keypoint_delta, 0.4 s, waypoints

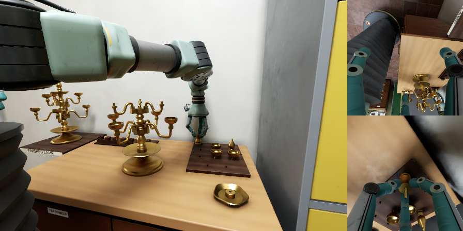R 112 230 756, 0 100 0, 100 0 8, 19, tips 0 -17 145, 16 9 145, -16 9 145. L -596 46 512, 30 95 -5, -33 15 93, 142, tips 0 82 147, 71 -41 147, -71 -41 147. Base. Camera 1198, 0 18 98, 100 2 0

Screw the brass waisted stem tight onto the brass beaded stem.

R427400447517500491482501508t500515492i481489488m520489488 L500500499 B500500500
